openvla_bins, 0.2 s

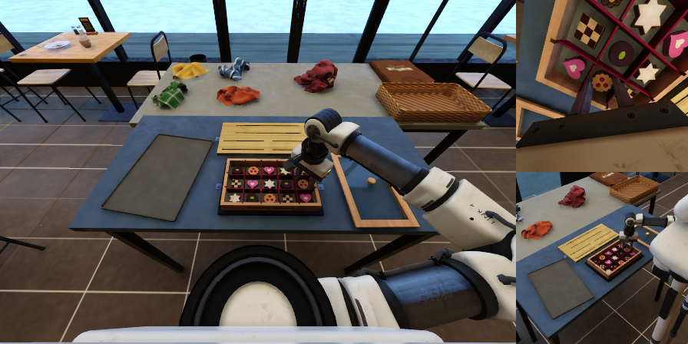R 150 32 602, 0 62 79, -70 -56 44, 37. Base. Head 0 52. Camera 511, 0 -62 -78

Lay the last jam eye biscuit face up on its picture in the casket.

128 124 123 128 128 128 80 128 128 128 128 128
